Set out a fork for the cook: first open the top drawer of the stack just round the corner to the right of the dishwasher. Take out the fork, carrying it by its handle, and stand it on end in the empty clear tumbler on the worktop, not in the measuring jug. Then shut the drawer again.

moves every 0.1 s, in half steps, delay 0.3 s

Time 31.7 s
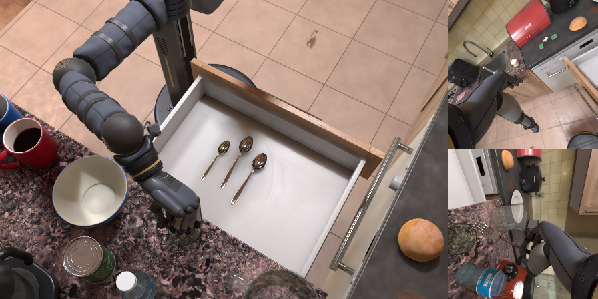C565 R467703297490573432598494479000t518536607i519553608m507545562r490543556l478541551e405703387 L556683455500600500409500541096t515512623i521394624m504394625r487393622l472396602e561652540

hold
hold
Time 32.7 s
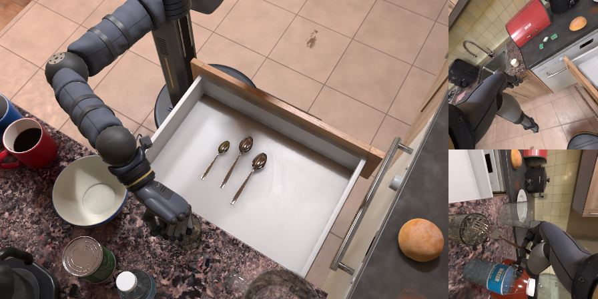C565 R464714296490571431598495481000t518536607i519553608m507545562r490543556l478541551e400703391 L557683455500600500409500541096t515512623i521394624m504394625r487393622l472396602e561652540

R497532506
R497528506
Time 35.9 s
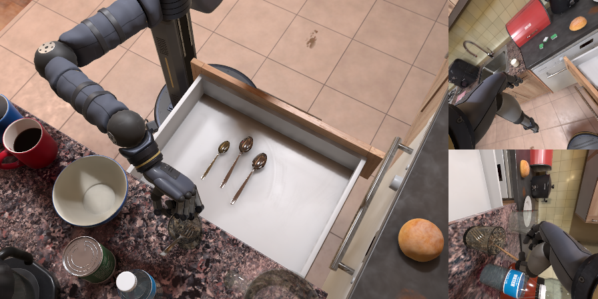C565 R466720311489571431599499484010t517529606i518565608m507543574r490540566l478539559e392703399 L556683455500600500409500541096t515512623i521394624m504394625r487393622l472396602e561651540

R559508587506484526500e529496471
R559510587506484526500
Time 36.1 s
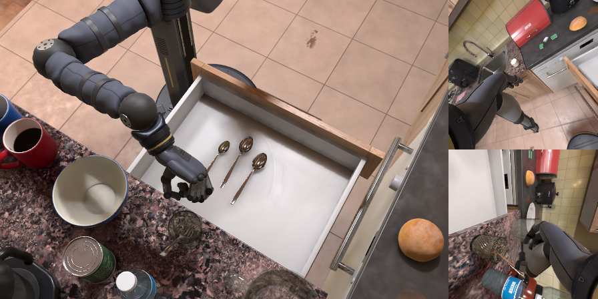C565 R472719321487572432599507489010t517529606i518565608m507543574r490540566l478539559e392701399 L556683455500600500409500541096t515512623i521394624m504394625r487393622l472396602e561651540

R556514585506486526500
R556516585506486526500
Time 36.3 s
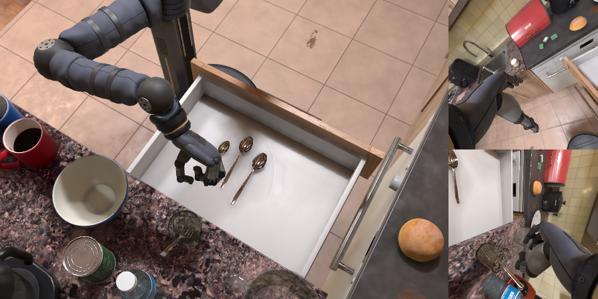C565 R478720330484572432598517494010t517529606i518565608m507543574r490540566l478539559e394699398 L557683455500600500409500541096t515512623i521394624m504394625r487393622l472396602e561651540

R558520585506486524500
R558524585506486522500
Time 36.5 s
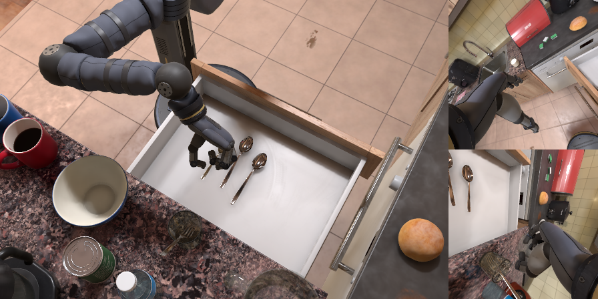C565 R484721340481571433596527501010t517529606i518565608m507543574r490540566l478539559e397700394 L557683455500600500409500541096t515512623i521394624m504394625r487393622l472396602e561652540

R556528585506488522500
R554530585506488524500
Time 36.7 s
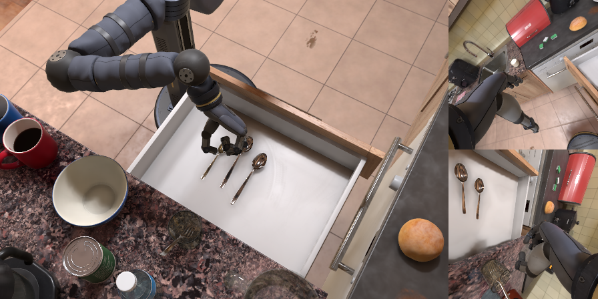C565 R490723349478571433593536507010t517529606i518565608m507543574r490540566l478539559e403699390 L556683455500600500409500541096t515512623i521394624m504394625r487393622l472396602e561652540

R556530585506488522500
R556532583506488522500
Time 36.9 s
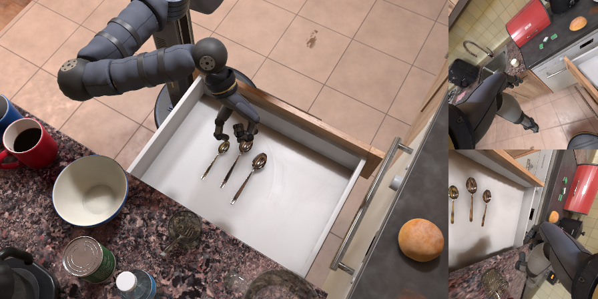C565 R496726358475570433590543512010t517529606i518565608m507543574r490540566l478539559e410700384 L557683455500600500409500541096t515512623i521394624m504394625r487393622l472396602e561652540

R554534583506488522500e621530466
R554534583506488522500
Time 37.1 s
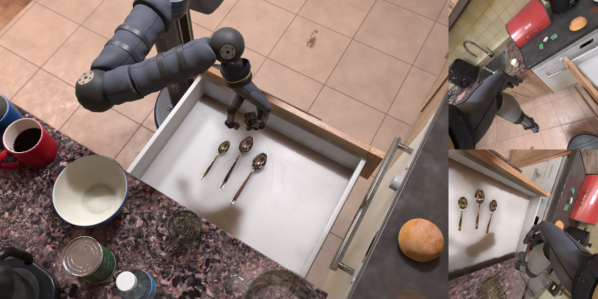C565 R502729367472569433585550517010t517529606i518565608m507543574r490540566l478539559e420703378 L556683455500600500409500541096t515512623i521394624m504394625r487393622l472396602e561652540

R554534583506488520500e626520490
R554536585506488520500e620506499
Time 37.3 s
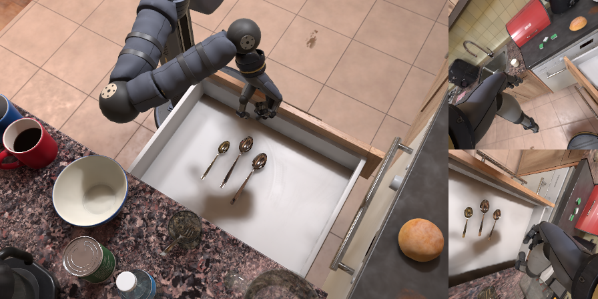C565 R508733377470568434580556522010t517529606i518565608m507543574r490540566l478539559e432707374 L557683455500600500409500541096t515512623i521394624m504394625r487393622l472396602e561652540

R554536583506488520500e615488507
R554536583506488520500e610474514
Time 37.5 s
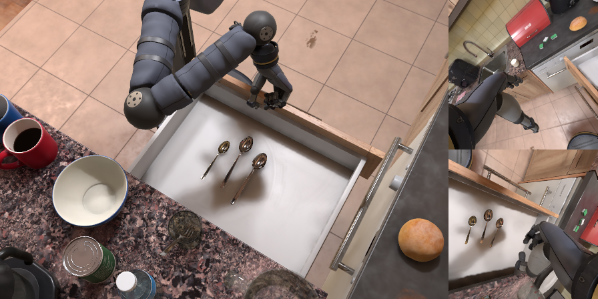C565 R514736386468567433574562527010t517529606i518565608m507543574r490540566l478539559e446710371 L557683455500600500409500541096t515512623i521394624m504394625r487393622l472396602e561652540

R554534583506486520500e611468522
R554534583506486520500e608462532 Le498500500
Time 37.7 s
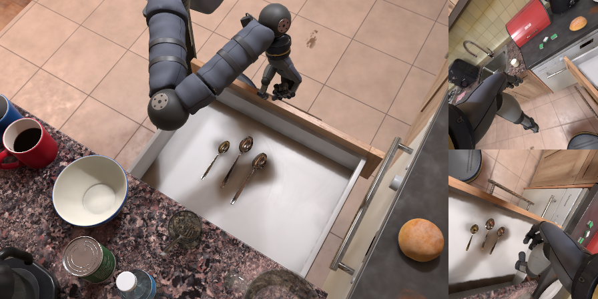C565 R520740395465566433568567531010t517529606i518565608m507543574r490540566l478539559e459711371 L557683455500600500409500541096t515512623i521394624m504394625r487393622l472396602e561651540

R554536583506488520500e604458540
R550544580506488520500e599460549
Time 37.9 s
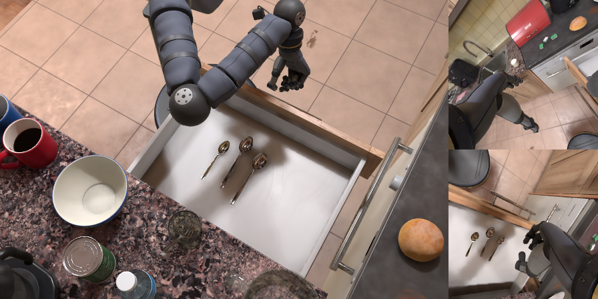C565 R526744404463564433561571535010t517529606i518565608m507543574r490540566l478539559e471708372 L557683455500600500409500541096t515512623i521394624m504394625r487393622l472396602e561651540

R545556572506488520500e592480554
R538572557506490518500e575514547
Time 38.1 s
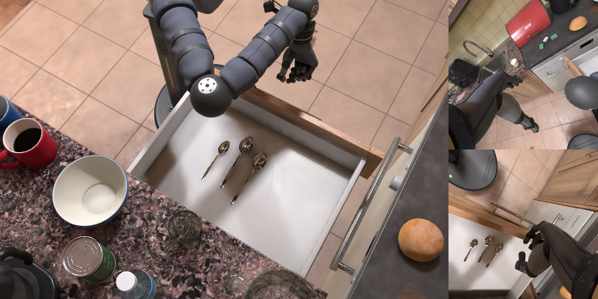C565 R532748413462563432553575540010t517529606i518565608m507543574r490540566l478539559e483704375 L557683455500600500409500541096t515512623i521394624m504394625r487393622l472396602e561651540

R526588536505492514500e549540531
R514600517503494510500
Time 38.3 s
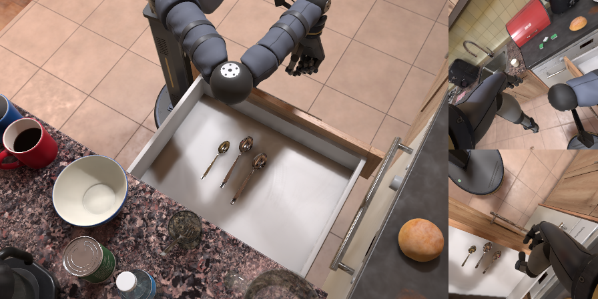C565 R537753421460560431545578543010t517529606i518565608m507543574r490540566l478539559e495700381 L557683455500600500409500541096t515512623i521394624m504394625r487393622l472396602e561651540

R504604504503494506500
R500598498502494504500
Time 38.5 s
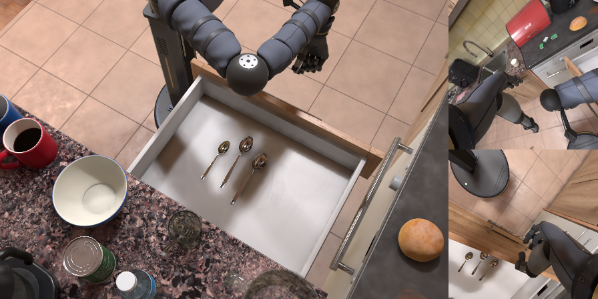C565 R541761427458559431538581546010t517529606i518565608m507543574r490540566l478539559e503700386 L557683455500600500409500541096t515512623i521394624m504394625r487393622l472396602e561651540

R498586496502496504500
R500566498502498504500
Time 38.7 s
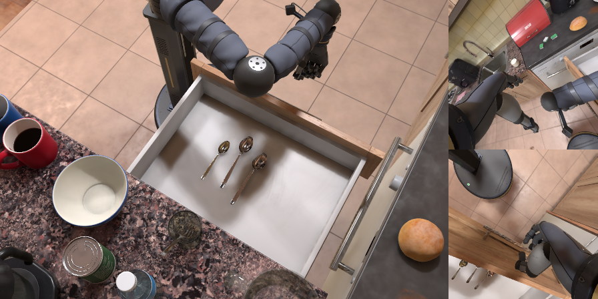C565 R542773428457558430534582547010t517529606i518565608m507543574r490540566l478539559e507706389 L557683455500600500409500541096t515512623i521394624m504394625r487393622l472396602e561651540

R500544500
R500526500500498500500
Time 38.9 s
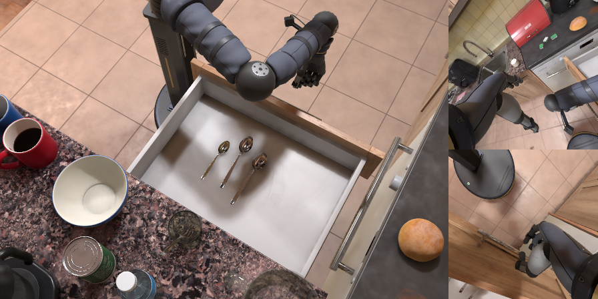C565 R542783428458557430531582548010t517529606i518565608m507543574r490540566l478539559e508712390 L557683455500600500409500541096t515512623i521394624m504394625r487393622l472396602e561651540

hold
hold
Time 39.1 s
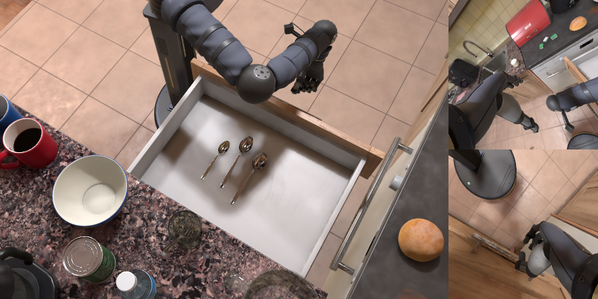C565 R542790428457557430530582549010t517529606i518565608m507543574r490540566l478539559e509717391 L557683455500600500409500541096t515512623i521394624m504394625r487393622l472396602e561651540

hold
hold
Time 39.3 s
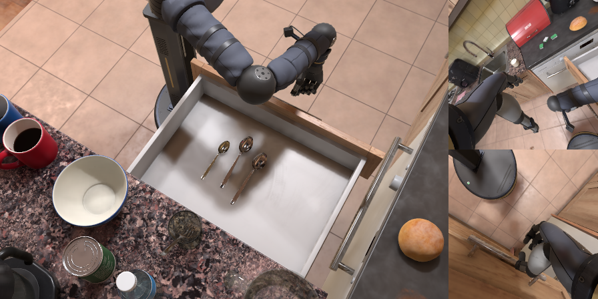C565 R542792427458557430530582549010t517529606i518565608m507543574r490540566l478539559e509718392 L557683455500600500409500541096t515512623i521394624m504394625r487393622l472396602e561651540

R493500491t500504500i500496500
R488500481i500495500
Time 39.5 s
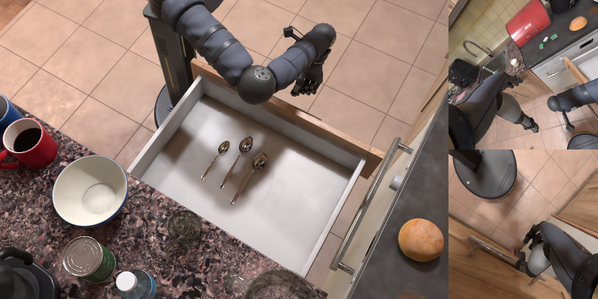C565 R542792427458557430530582549010t517529606i518565608m507543574r490540566l478539559e509719392 L557683455500600500409500541096t515512623i521394624m504394625r487393622l472396602e561651540

R483500473t500504500e480492482
R481498472t500503500i500495500e478488480
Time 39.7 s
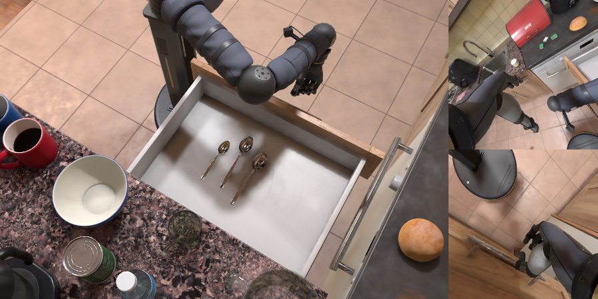C565 R542792427458557430530582549010t517529606i518565608m507543574r490540566l478539559e509719392 L557683455500600500409500541096t515512623i521394624m504394625r487393622l472396602e561651540

R481498470i500495500
R481500468t500502500i500495500
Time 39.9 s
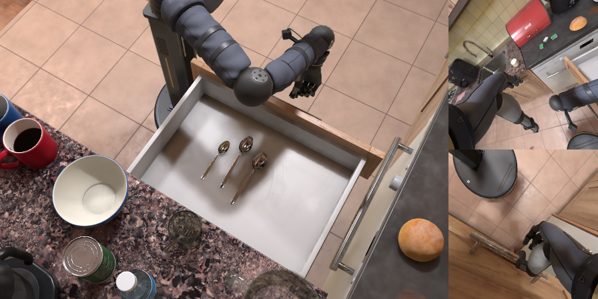C565 R540792425458557430530582549005t517532606i518561608m507543574r490540566l478539559e507718390 L557683455500600500409500541096t515512623i521394624m504394625r487393622l472396602e561651540

R476502460t500502501i500495500
R467504445498500502500i501495500
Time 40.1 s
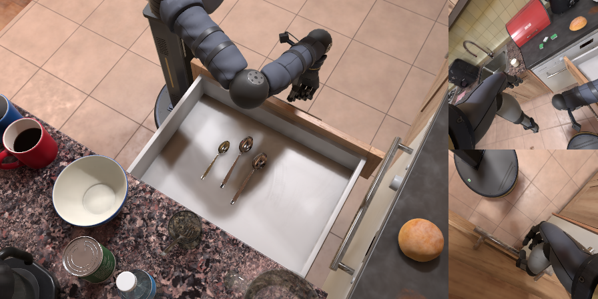C565 R538792422458557430530582549002t517534606i518559608m507543574r490540566l478539559e505717388 L557683455500600500409500541096t515512623i521394624m504394625r487393622l472396602e561652540

R457504428t500501502
R450506416496500502500t500501502
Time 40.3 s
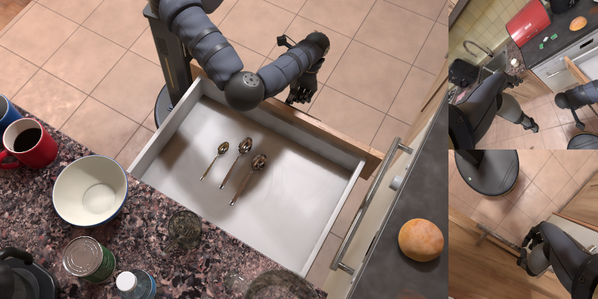C565 R536791419458557430530582549000t517537604i519556608m507543574r490540566l478539559e502716386 L557683455500600500409500541096t515512623i521394624m504394625r487393622l472396602e561651540

R445506409t500502502i500499500e424488465
R443504405496502504500e421484467
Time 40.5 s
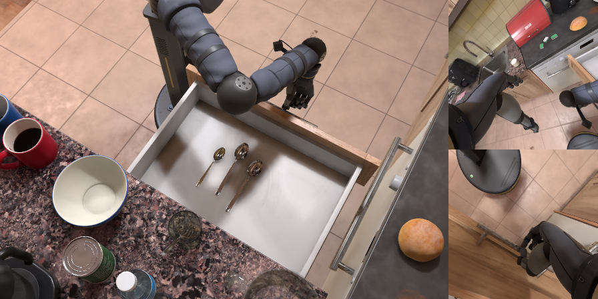C565 R533791413458557429529582548000t517538605i519553608m507543574r490540566l478539559e497716383 L557683455500600500409500541096t515512623i521394624m504394625r487393622l472396602e561651540

R441504403496502504500t500503501e417486472
R441506403496500502500t500503501e413490476
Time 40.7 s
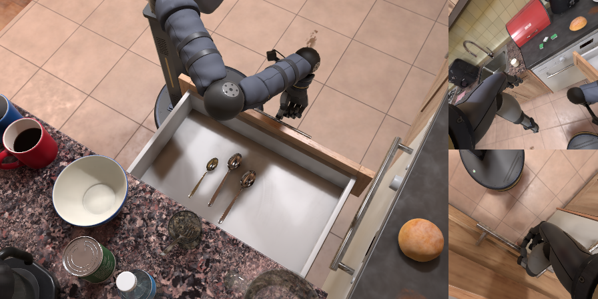C565 R527791404458556428529583547000t517538605i519552608m507543574r490540566l478539559e490715379 L556683455500600500409500541096t515512623i521394624m504394625r487393622l472396602e561651540

R441506403496500502500t500504500i500500499e416490482
R441504403496500502500t500499501i500498499
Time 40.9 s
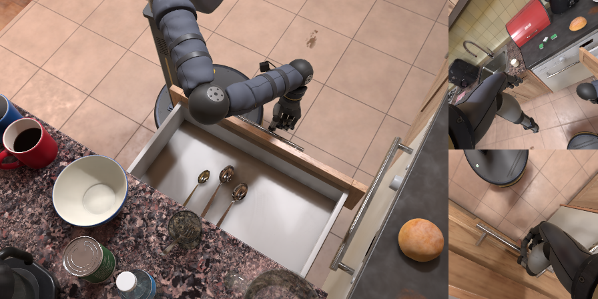C565 R521791394456554428528584546000t517539606i519552609m507543574r490540566l478539559e481713375 L556683455500600500409500541096t515512623i521394624m504394625r487393622l472396602e561651540

R443504403496500502500t501504497i501493495m500500499r500500499l501500499
R443504405494500505500t502509494i503487492m500500497r500500497l501500497
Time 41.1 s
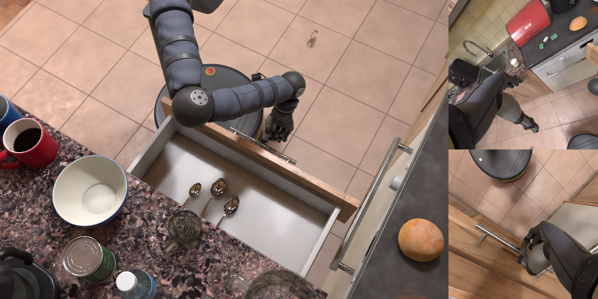C565 R515792384456553427528585545000t517540606i519552609m507543574r490540566l478539559e472712372 L557683455500600500409500541096t515512623i521394624m504394625r487393622l472396602e561651540

R443502405t502514492i503485490m500500497
R443502407496500502500t502512494i503488492m500500497r500500497
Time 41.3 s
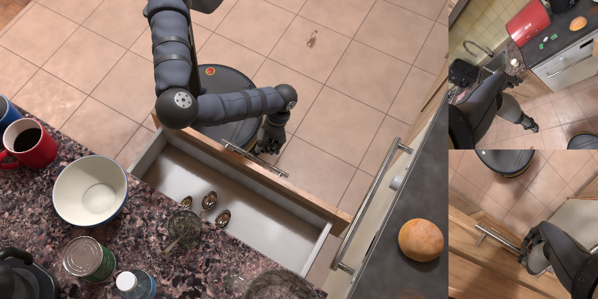C565 R509792374456552427527585544000t517541606i519553608m507543574r490540566l478539559e463711371 L557683455500600500409500541096t515512623i521394624m504394625r487393622l472396602e561651540

R445502409496500502500t501507496i502493495m500500497r500500497l501500498
R448502415496500502500t501502499i501497498m500500497l501501498
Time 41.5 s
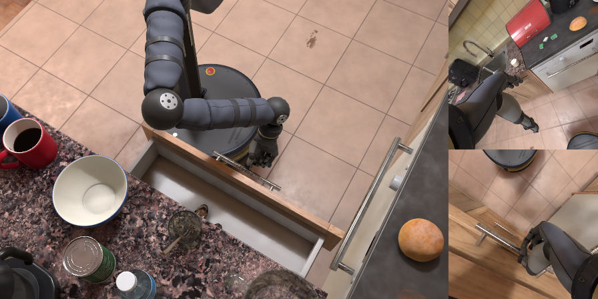C565 R503792364455550426526587543000t517541605i519551607m507543572r490540564l479539558e456710370 L557683455500600500409500541096t515512623i521394624m504394625r487393622l472396602e561651540

R452502422t500499500i500500499m500500497r500500497l500500498
R457502428496498502500m500500497r500500497l500500498
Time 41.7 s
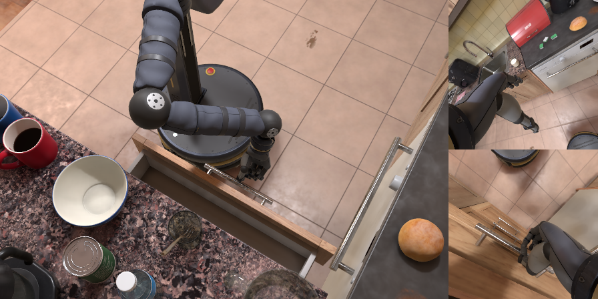C565 R497792354454549425525587542000t517541605i519550607m507543570r490540563l479539557e448710371 L557683455500600500409500541096t515512623i521394624m504394625r487393622l472396602e561651540

R462500435i500500499m500501498r500501498l500501498
R466500443496500500500m500501500r500502500l500501500
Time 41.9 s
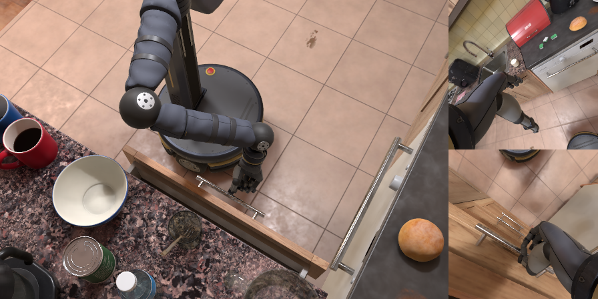C565 R491792345454547425525588541000t517540605i519551607m507543568r490540561l479540555e443710371 L557683455500600500409500541096t515512623i521394624m504394625r487393622l472396602e561651540

R469500451
R474500456498500500500t501501500i501498499r499501500l500500501
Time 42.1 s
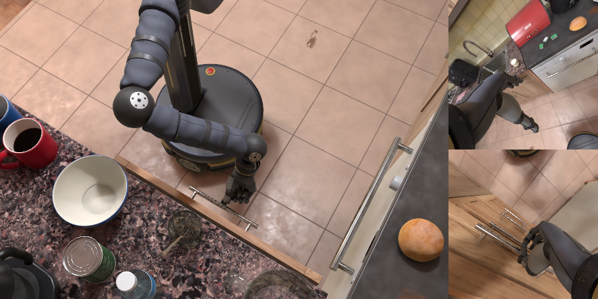C565 R487792337454546424523589540000t517540605i519552607m507543566r490540559l479540554e439710372 L557683455500600500409500541096t515512623i521394624m504394625r487393622l472396602e561651540

R476500464i501497499m500500499r499501498l500500499
R481500470t501506497i501493496m500500499r500500499l500500499
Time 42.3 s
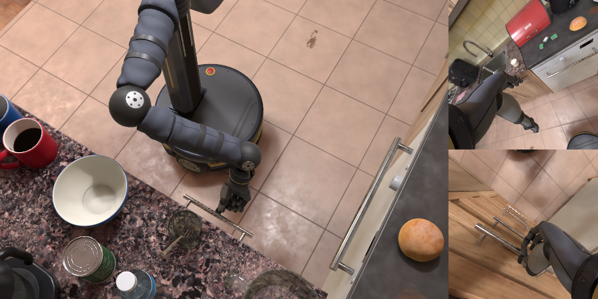C565 R483792331454545424524589539000t517540605i519552607m507544566r490541559l479541554e437710372 L557683455500600500409500541096t515512623i521394624m504394625r487393622l472396602e561651540

R486500477498500502500t500502499i500496498m500500497r500501497l500501498
R490500483t500500501i500499499r500501498
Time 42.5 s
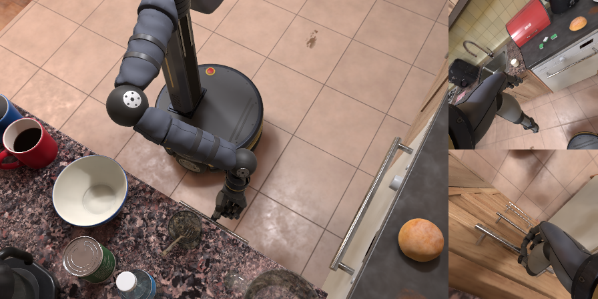C565 R481792327454545424523589538000t517540605i520552607m507544567r490542559l478541554e436710373 L557683455500600500409500541096t515512623i521394624m504394625r487393622l472396602e561651540

R495500490m499500500r499500500l501500500
R497500494t500499500i500500499m500500502r500499502l501499502
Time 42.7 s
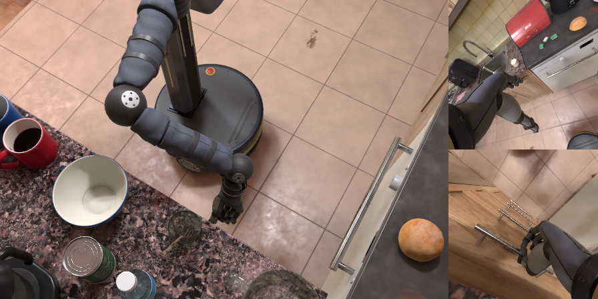C565 R479792323453545424523590538000t517540605i519551607m507544566r490542558l478541553e435710373 L557683455500600500409500541096t515512623i521394624m504394625r487393622l472396602e561651540

Rm500500503r500499503
Rt500502499i501497498m500500503
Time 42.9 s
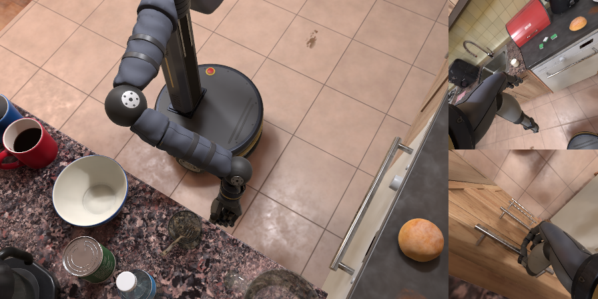C565 R478792322453544423523590537000t517540605i519551607m507544564r490543557l478542552e435710373 L556683455500600500409500541096t515512623i521394624m504394625r487393622l472396602e561651540

Rt501508496i502492495
Rt502513493i503487492m500500499r500500499l500500499
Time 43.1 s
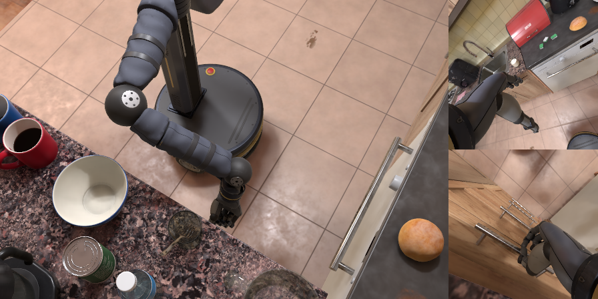C565 R478792322453544423523590537000t517540604i519552607m507544565r490542558l479541553e435710373 L557683455500600500409500541096t515512623i521394624m504394625r487393622l472396602e561651540

R500500502t502512493i503489492m500500498
R505496512t501504498i501497496m500500499r500500501l501500500
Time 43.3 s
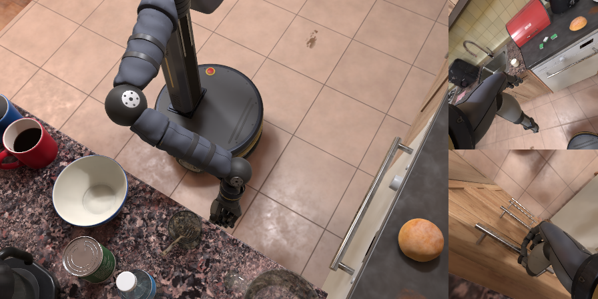C565 R478792321453544423523590537000t517540604i520551607m507544567r490542560l479540554e435710373 L557683455500600500409500541096t515512623i521394624m504394625r487393622l472396602e561651540

R514490523t500488502i499514501m500499505r500498503l501499503
R524480538t499480501i497525501m500500505r500499507l501499506
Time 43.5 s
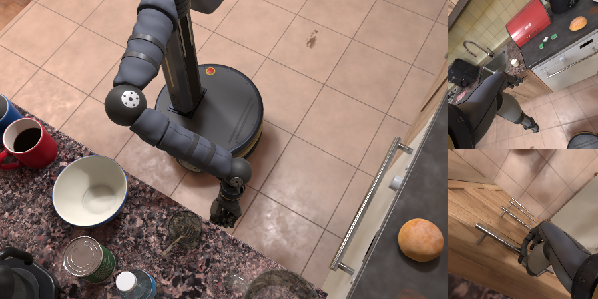C565 R478792322453544423523590537000t517541604i519551606m507544567r490542559l478540554e435710373 L557683455500600500409500541096t515512623i521394624m504394625r487393622l472396602e561651540

R531474551t499478503
R536472559t499486502i498515501m500500504e508492497
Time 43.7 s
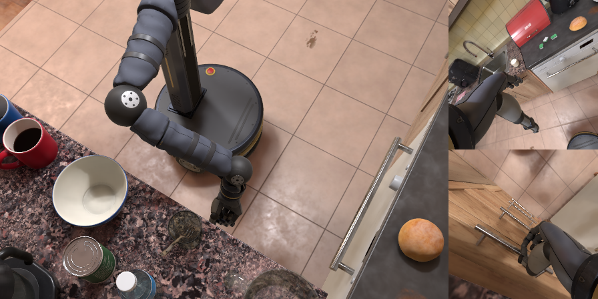C565 R478792323453544423523590537000t517541604i519551606m507544566r490541559l479540554e435710373 L557683455500600500409500541096t515512623i521394624m504394625r487393622l472396602e561651540

R536472559t500494500i500505500l500500501e514490495
R531476551500500500500t500498500i500501500
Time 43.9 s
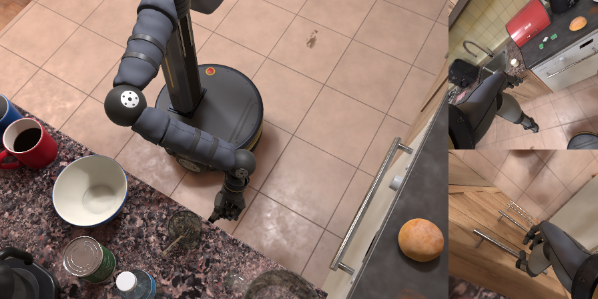C565 R481789328453544423523590538013t517527606i518568607m507544570r490540564l479539558e435709373 L556683455500600500409500541096t515512623i521394624m504394625r487393622l472396602e561651540

R526480542
R517488529
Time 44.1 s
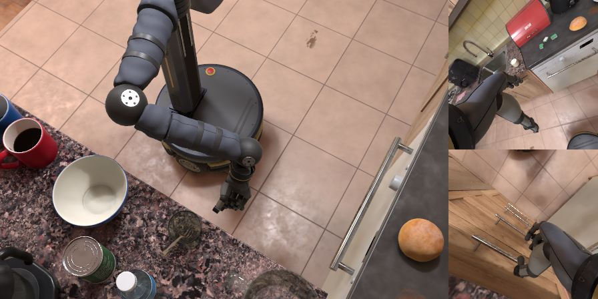C565 R485786334453544423523590537026t516519607i517576608m507544572r490540566l479539559e435709373 L556683455500600500409500541096t515512623i521394624m504394625r487393622l472396602e561651540

R510492517t500501500i500499500
R505496508
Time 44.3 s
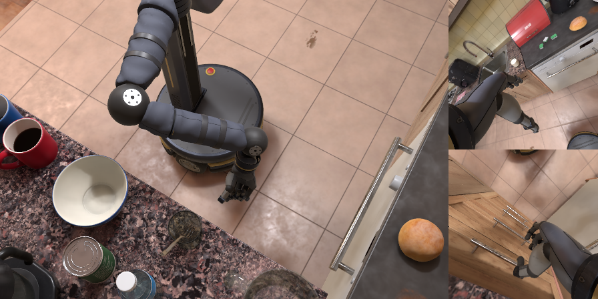C565 R488784339454544423523590537027t516518606i517576608m507543574r490540566l479539559e437708372 L557683455500600500409500541096t515512623i521394624m504394625r487393622l472396602e561651540

Ri500499500
hold
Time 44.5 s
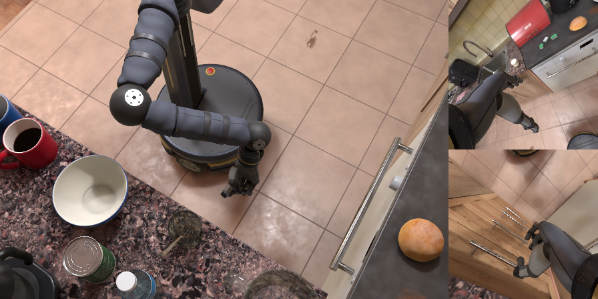C565 R490782342454544423523590537027t516518606i517576608m507543574r490540566l479539559e438708372 L557683455500600500409500541096t515512623i521394624m504394625r487393622l472396602e561651540

hold
hold
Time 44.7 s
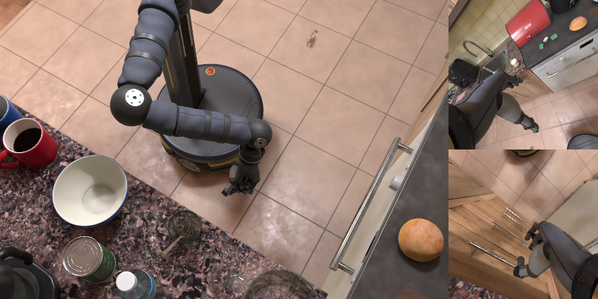C565 R490782343453544423523590537026t516519606i517575608m507543574r490540566l479539559e438708372 L557683455500600500409500541096t515512623i521394624m504394625r487393622l472396602e561651540

hold
hold
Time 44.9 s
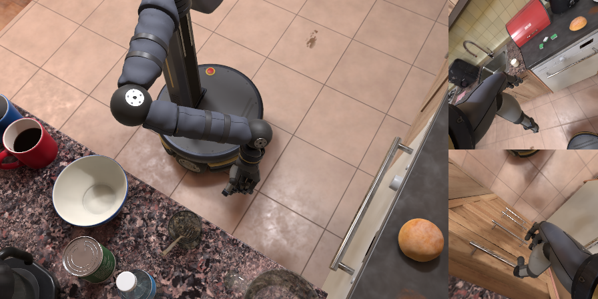C565 R490782343453544423523590537025t516519606i517575608m507543574r490540566l479539559e438708372 L557683455500600500409500541096t515512623i521394624m504394625r487393622l472396602e561651540

hold
hold
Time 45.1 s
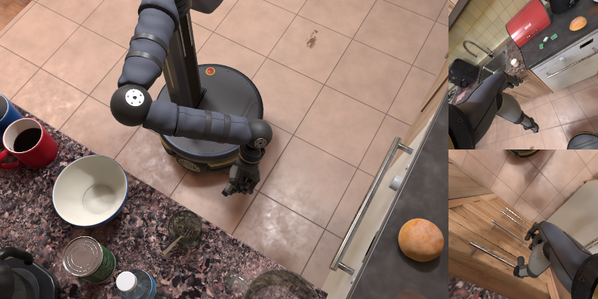C565 R490782343453544423523590537025t516519606i517575608m507543574r490540566l479539559e438708372 L557683455500600500409500541096t515512623i521394624m504394625r487393622l472396602e561651540

hold
hold
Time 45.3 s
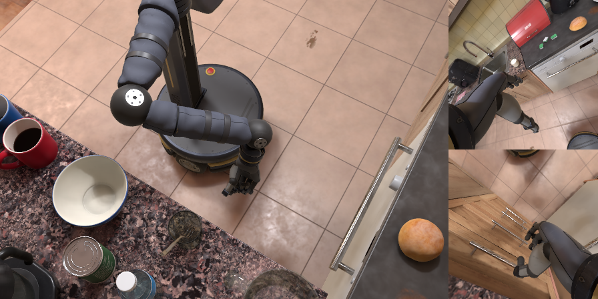C565 R490782343453544423523590537025t516519606i517575608m507543574r490540566l479539559e438708372 L557683455500600500409500541096t515512623i521394624m504394625r487393622l472396602e561651540

hold
hold
